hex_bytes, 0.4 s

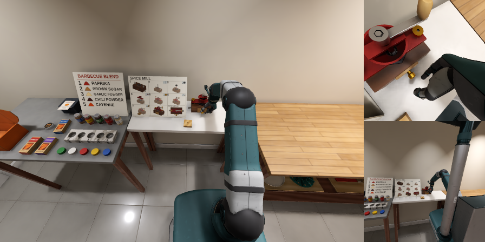R 167 683 686, -59 81 3, 79 57 22, 16, tips 15 25 125, 15 69 126, 7 43 74. Base. Head 0 49. Camera 747, 0 75 66, 100 0 0

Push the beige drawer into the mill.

7C075D60F6B47902EAD4D800800800800800800800800800800800800800800
